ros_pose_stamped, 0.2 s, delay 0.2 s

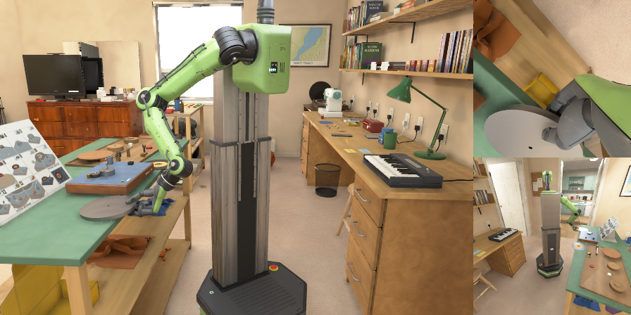R 21 -535 13, -41 -90 -16, 6 15 -99, 6, tips 16 37 124, 24 58 125, 7 58 126, -10 41 57. Base. Camera 1095 -775 475, -82 51 -27, 53 85 0
pose: {position: {x: 0.0213, y: -0.5350, z: 0.0132}, orientation: {x: -0.160, y: -0.744, z: 0.633, w: 0.139}}
gripper: {position: 0.0063}
thumb: {thumb_x: 0.0157, thumb_y: 0.0369, thumb_z: 0.1240}
index: {index_x: 0.0243, index_y: 0.0584, index_z: 0.1250}
middle: {middle_x: 0.0074, middle_y: 0.0581, middle_z: 0.1256}
ring: {ring_x: -0.0100, ring_y: 0.0413, ring_z: 0.0569}
base: {forward: 0.0000, left: 0.0000, turn_left: 0.000}

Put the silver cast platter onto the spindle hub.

pose: {position: {x: 0.0315, y: -0.5408, z: 0.0332}, orientation: {x: -0.209, y: -0.683, z: 0.670, w: 0.205}}
gripper: {position: 0.0000}
thumb: {thumb_x: 0.0183, thumb_y: 0.0611, thumb_z: 0.1134}
index: {index_x: 0.0219, index_y: 0.0467, index_z: 0.1203}
middle: {middle_x: 0.0056, middle_y: 0.0444, middle_z: 0.1194}
ring: {ring_x: -0.0099, ring_y: 0.0414, ring_z: 0.0565}
base: {forward: 0.0002, left: 0.0000, turn_left: 0.000}
